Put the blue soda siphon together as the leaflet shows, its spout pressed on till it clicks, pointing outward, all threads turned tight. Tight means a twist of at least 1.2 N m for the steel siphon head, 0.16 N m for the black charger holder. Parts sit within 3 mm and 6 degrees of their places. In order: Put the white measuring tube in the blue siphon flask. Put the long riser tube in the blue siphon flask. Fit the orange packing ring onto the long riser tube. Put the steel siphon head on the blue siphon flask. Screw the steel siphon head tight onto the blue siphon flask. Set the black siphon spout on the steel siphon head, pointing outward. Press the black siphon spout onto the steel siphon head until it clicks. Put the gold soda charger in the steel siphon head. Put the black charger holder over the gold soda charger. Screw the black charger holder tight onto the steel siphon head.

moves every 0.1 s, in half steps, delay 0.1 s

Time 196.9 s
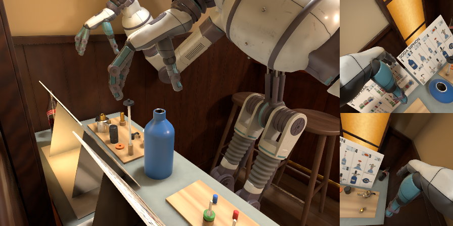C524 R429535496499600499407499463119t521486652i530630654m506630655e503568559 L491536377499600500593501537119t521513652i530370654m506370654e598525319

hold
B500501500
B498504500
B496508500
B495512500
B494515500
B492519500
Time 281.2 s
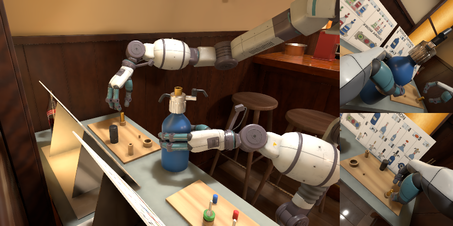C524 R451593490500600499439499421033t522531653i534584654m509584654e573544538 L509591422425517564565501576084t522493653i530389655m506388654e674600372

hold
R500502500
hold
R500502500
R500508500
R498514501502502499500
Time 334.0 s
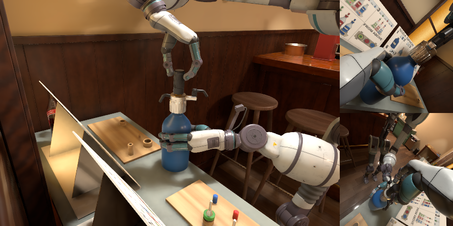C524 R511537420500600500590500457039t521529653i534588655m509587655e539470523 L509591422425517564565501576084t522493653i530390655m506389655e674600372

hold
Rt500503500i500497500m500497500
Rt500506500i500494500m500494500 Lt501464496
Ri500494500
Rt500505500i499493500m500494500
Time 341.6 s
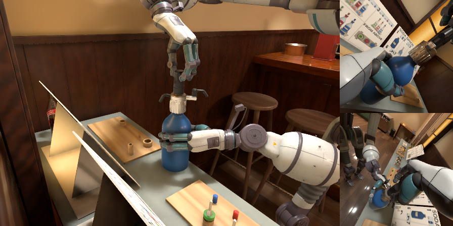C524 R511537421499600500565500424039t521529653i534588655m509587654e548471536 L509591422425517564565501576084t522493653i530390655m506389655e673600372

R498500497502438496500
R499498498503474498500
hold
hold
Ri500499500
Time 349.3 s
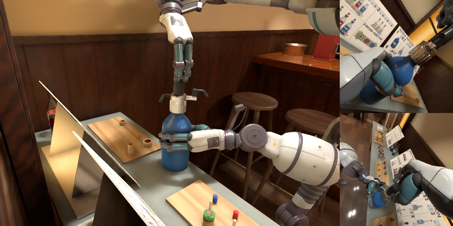C524 R510537421499600500522500402039t521528653i534588655m509588655e554471544 L509591422425517564565501576084t522493653i530390655m506389655e673600372

R498502497501400497500
R498500497501398497500e437500410
R500500496503406498500
R500498496503424498500e458494427
R499502498503458498500
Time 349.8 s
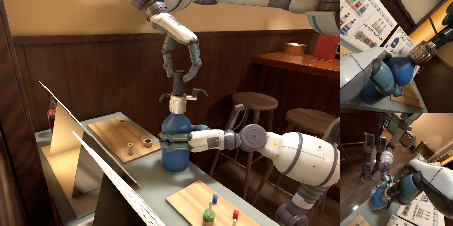C524 R510538420499600499590501455039t521528653i534588655m509588655e539473524 L509591422425517564565501576084t522494653i530390655m506389655e673600372

hold
R501502502502498499500
hold
Rt501501500i500498500m500497500
Rt501504500i500495500m500495500
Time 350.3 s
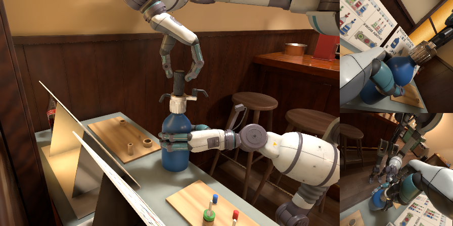C524 R511538420500600500596500473039t521528653i534588655m509588655e536472519 L509591422425517564565501576084t522493653i530390655m506389655e673600372

hold
R498500501i500495500m500495500
Rt500503500i500495500m500495500
Ri500495500m500495500
Rt500503500i500495500m500495500
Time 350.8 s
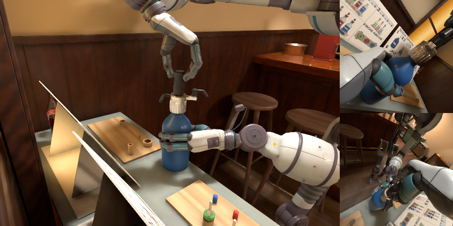C524 R511538420500600500596500473029t522532653i534581655m509581655e536472519 L509591422425517564565501576084t522493653i530390655m506389655e673600372

Rt500507499i499496499m500496498
Rt502521494i498491496m500491495
Rt503533488i497485494m499485492
R498500501500510500500t504534488i498484494
R497500499500542500500i498483495m499483493
R498500501500576500500e537500564
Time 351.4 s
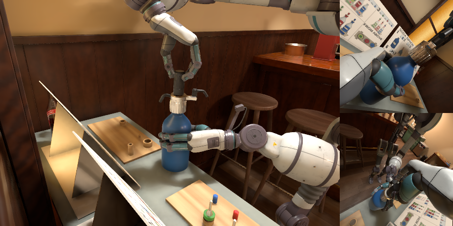C524 R511538420500600501596500472023t522535652i534578654m508579654e537472519 L509591422425517564565501576084t522493653i530390655m506389655e673600372

R499500503500600500500
R498502504498608501500t508533488e564498592
R498500504497602502500
R497500502498594504500t513533488
R497500502499586503500t519533489i496489496m499480492e552492558
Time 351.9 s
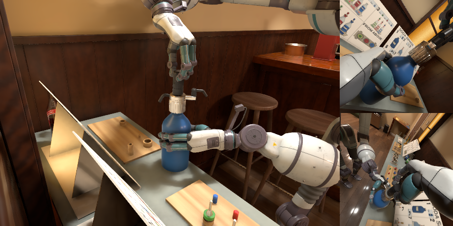C524 R511538421501600502548501412021t512536652i535575654m508580654e550472539 L508591422426517565566501575084t522493653i530390655m506389655e673600370

R497502502497576502500
R497502502497570502500t523533489i497493497m499477490
R498502504499570503500
R497502502501570502500t512531488i499497499m499474489e520490519
R498502504501568502500t495522491i499494498m498479493
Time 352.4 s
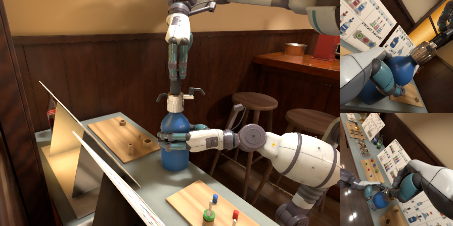C524 R511538421501600500479500402013t525542652i532567651m509582655e560471550 L508590423426517565566500575084t523493653i530389655m506388655e672600370

R499498503499566503500i499488496e507512508 Lt502462496i499521499
R499498503501568502500t496515494i498486496m499490497e497534502
R499500503502574503500t498516493i498485495m499489495e483538487
R498500504502578503500t498516493i498485495m499489496
R499502503501582502500t499517492i498483494m499488495
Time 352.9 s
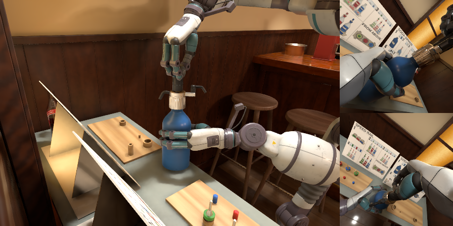C524 R511538421501600499420501439000t527557648i532570653m508566651e560475550 L509590424425518564565502576084t520495653i532392655m507389655e673600373

R501502502503570501500
R502504499504536502500m500489495
hold
Rt500517492
R498500501500500500500t499513494i497485494m499492496 L498500501500500500500
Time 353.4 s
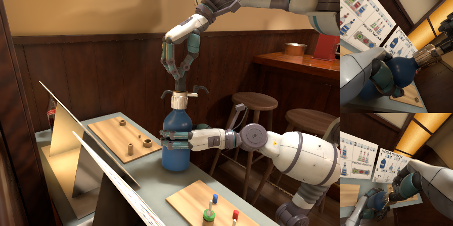C524 R511537421500600498402499481000t525558647i534569654m509563651e552475542 L509590424425517564565502576084t519495653i532393655m507389655e674600373

Rt498507497i498488496m499494497
Rt497501500i499492498m499498500
Rt497495501i500495499m499501501
Rt496489503i500499500m500504502 L499502498
R501502502t496489503
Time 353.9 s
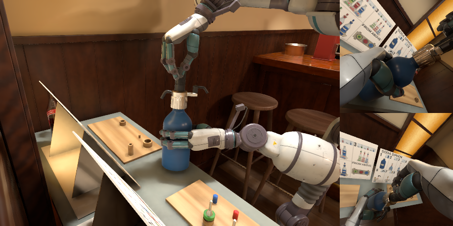C524 R510537421499600498402499481000t525555649i534568654m509563652e552475542 L509590424425517564565503576084t519494653i531392655m506389654e674600374

R500498500t497489503i500505501m500506502
R501488497t499485502i501514502m500515502 L499502498e494500481
R500476493500494500500t500480501i500517500m500521501 L501502497e491502473
R500468488502484499500t500482501i499517500m500520500 L501502497t503463497e492502474
R500470488502478499500i499514499 L501502497e495500482
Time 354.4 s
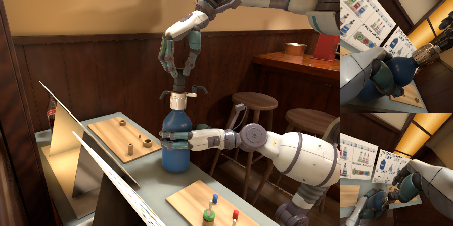C524 R511534420499600498402499479024t521535653i535579656m509579655e552474542 L509590423425517564565503576084t520493653i531391655m506388654e673600371

R501474490502476499500m500506500 L500502496
R501488495502482499500t501499500i500503500 L500502493
L502502492t501464496
L500502493
R500500500 L500502493t499464496i500522500
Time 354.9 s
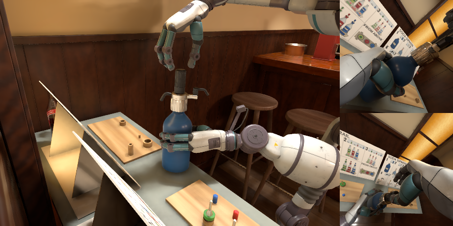C524 R511529418500600500407500463048t521524653i534592655m509592655e553473543 L509591422425517564565502576084t521493653i530390655m506388655e673600367

hold
hold
Lt497464496
hold
hold
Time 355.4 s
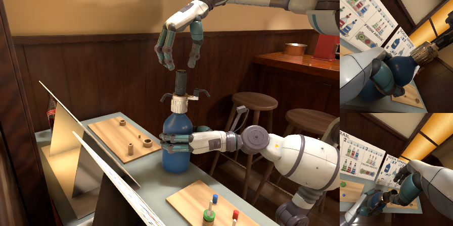C524 R511529418500600500407500463048t521524653i534592655m509592655e553473543 L510591421425516564565501576084t521493653i530390655m506388655e673600367

Lt496464496m501512499
hold
R501502497
Lt495464496
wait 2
L498504497497500499500t494464496i501522500
L496506493
L497508490497500499500
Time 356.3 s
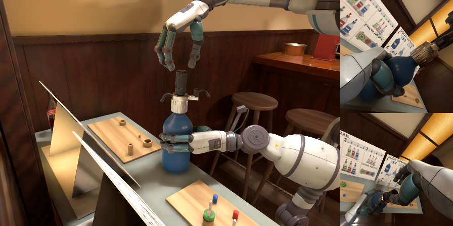C524 R511529418500600500407500463048t522524653i534592655m509592655e553473543 L509591421425516564565500576084t521493653i530390655m506388655e673600366

L497510490496498498500t492464496
hold
L498508497496500500500
hold
Lt491463495i500521500
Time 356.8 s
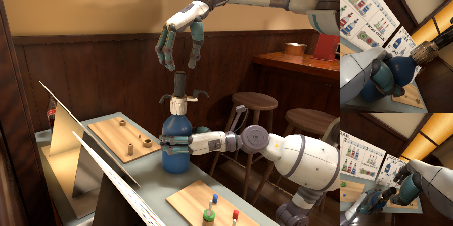C524 R511529418500600500407500463048t522524653i534592655m509592655e553473543 L509591420425517564565497576084t521494653i531391655m506388655e672600365

R498502501t500502500i500497500m500498500
R498508501t500504500
R500518500t501513498i500493498m500494498 Lt490463495m501511499
R500528500t500502500i500499500m500499500
R498534501i500501500
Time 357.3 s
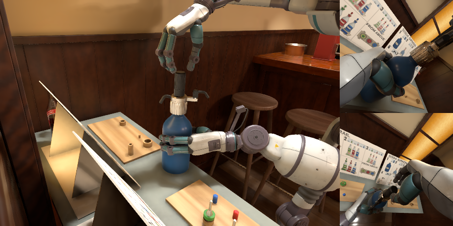C524 R512531418500600500407500463040t522529653i534588655m509589654e553473543 L509591420425517564565497576084t521494653i531391655m507388655e672600365

R498532501
R498524501 Lt489463495
R498512501
hold
R499500498
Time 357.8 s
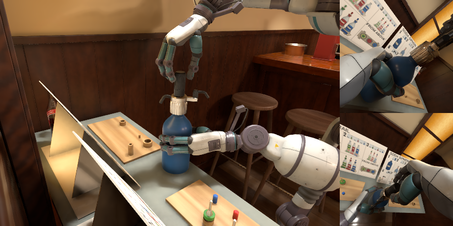C524 R512538418500600500407500463041t521528653i534589655m509589655e553476543 L509591420425517564565496576084t520494653i532391655m507388655e672600365

L499508498
hold
hold
R497500499 Lt489463495i500521500
R496500500
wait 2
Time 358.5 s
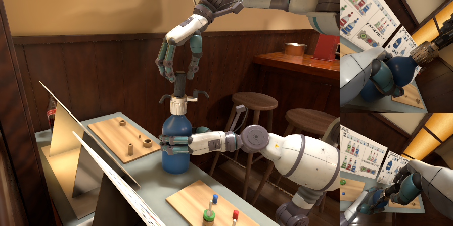C524 R511538418500600500407500463041t521528653i534589655m509589655e553476543 L509591420425517564565496576084t519494653i532391655m507388655e672600365

hold
Rt500503500i500497500m500496500
Rt500504500i500495500m500495500
Rt500504500m500495500
Rt500504500i500495500m500495500
Rt500503500i500495500m500495500
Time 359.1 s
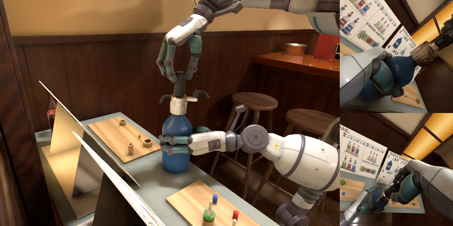C524 R511538418500600500407500463032t522532653i534584655m509584655e553476543 L509591420425517564565496576084t518494653i532391655m507388655e672600365

Rt500503500i500495500m500495500
Rt500499500i500499500m500495500
Rt499500500i500499500m500499500
Rt501513497i499493498m500494497
Rt502526492i498487496m499489495
Rt503526492
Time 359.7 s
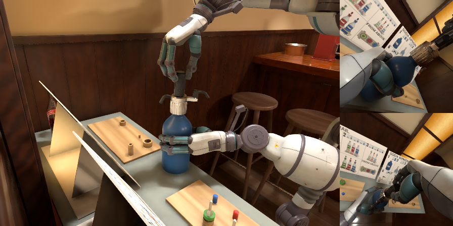C524 R511538418500600500407500463025t521534653i534580655m509579654e553476543 L509591420425517564565496576084t518494653i532391655m507388655e672600365

Ri498487496m499489495
R500500500500510500500
R500500500500528500500e483492482
R500500500500544500500t504527491i498485495m500487495
R500500500500554500500t506531490i498484495m500485494
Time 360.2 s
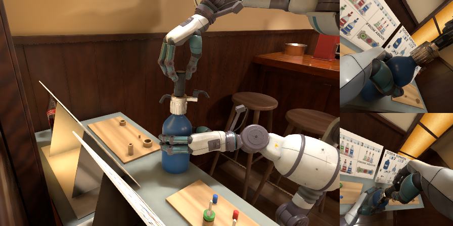C524 R512538418500600499403500476023t518536652i534579654m508579654e551476541 L509591420426517565565496576084t518493653i532391655m507388655e672600365

R499500498502558499500t509534488i497483495m499483493
R499500498503554501500i497485495m499482492e458490443
R499500498503538501500t514534488m498481492
R498500501503518501500t516533488m499481492
Rt518533488i497486495
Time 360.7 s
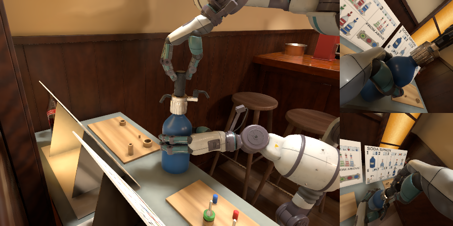C524 R512538418499600499401500517021t512537652i534576654m509579654e543475530 L509591420426517565565496576084t518494653i532391655m508388655e671600364

R499500503502504499500
R500500500t519533488i496485495
hold
Rt511517496i498492498m499490497 L500508496t495482499i500510500m500506499
Rt499500500i501500500m500499500 L500506496t500499500i500501500m500500501
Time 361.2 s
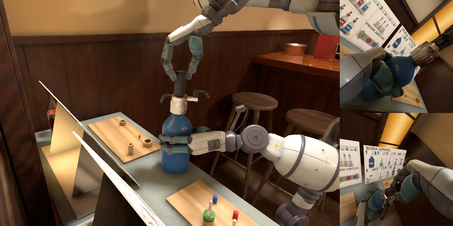C524 R512538418499600499402499518021t513537652i534577654m509579655e542475529 L509591420426517565566496575084t517494653i532391655m508388655e671600364

Rm500501500 L500502496t500501500i500499500m500499500
R498498501t500499500i500501500 L501498497
R500492500 Lt499499500i500499500m500498499
R500484500t501499499i499501499m500501499 L502496499i500499500m500498500
R501466502t501496499i499504499m500505499 L503496498t499502500i500494500m500495500
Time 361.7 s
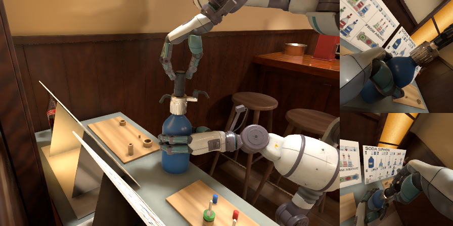C524 R512537418500600500402500519025t512535652i536579655m509581655e542474529 L509591419425518564565499576090t518498653i532389655m508387655e672600364

R501442502t506491501i499509500m500508500 L503498498t501508501i499489500m499492500
R504432511t507490502i499514500m500510501e511468512 L503500498t503512500i498487499m499490499
R511436528t507490501i499512500m500510500 L505502497t504511499i498490499m499489499
R516450548t504490501i499510500m500510500 L505500497t503509499m499491500
R522468566t502493500 L508500498i499495499m499494500
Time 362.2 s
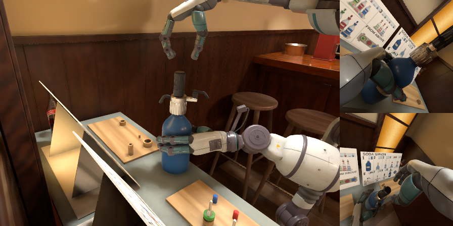C524 R513523421499600499402499520048t519525653i534593654m509592655e545468532 L509590418425518564565499576113t520509653i531375654m507375654e672600364

R525480576 L512496493
R526484577t501499500 L521496484e517502477
R524486567 L532492472e526500464
R519490549501500497500 L543486462e538500458
R510494529 L550482455e547496453
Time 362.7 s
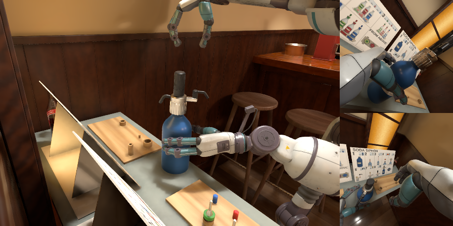C524 R520516442499600499402499520060t521518653i534598654m509598655e560470550 L516589414425518564565499576119t522514651i530370653m506370655e677600359

R503500512 L555486452e552494450
L555480452e553492449
L555482452e553490449
L549484456e548488454
L538486466e537490465
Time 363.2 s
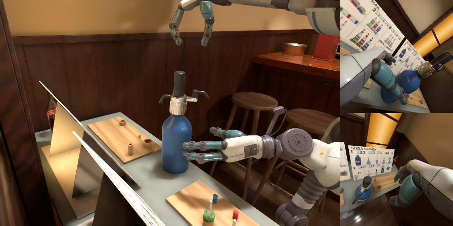C524 R520516444500600499402500520060t521518653i534598654m509598655e564471554 L531584401425518564565499576119t522514651i530370653m506370655e690599345

L524492482e523494480
L508498493
hold
hold
hold
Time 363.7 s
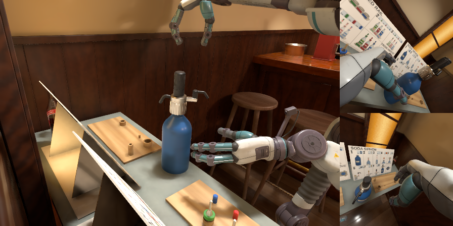C524 R520516444500600500402500520060t521518653i534598654m509598655e564471554 L535582397425518564565499576119t522514651i530370653m506370655e696597339

hold
hold
R503500501
hold
hold
hold
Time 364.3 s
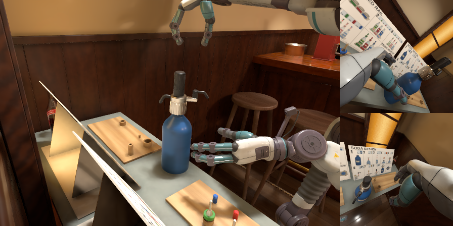C524 R521516444500600500402500520060t521518653i534598654m509598655e564471554 L535582397425518564565499576119t522514651i530370653m506370655e696597339

hold
hold
hold
hold
hold
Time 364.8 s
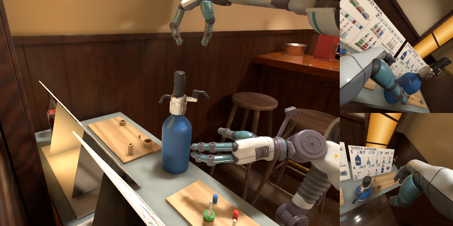C524 R521516444500600500402500520060t521518653i534598654m509598655e564471554 L535582397425518564565499576119t522514651i530370653m506370655e696597339

hold
hold
hold
hold
hold
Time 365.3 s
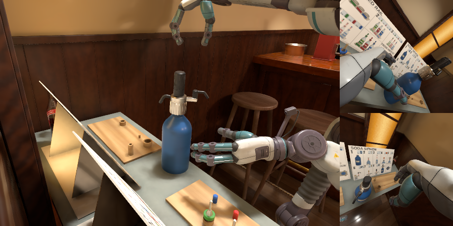C524 R521516444500600500402500520060t521518653i534598654m509598655e564471554 L535582397425518564565499576119t522514651i530370653m506370655e696597339

done
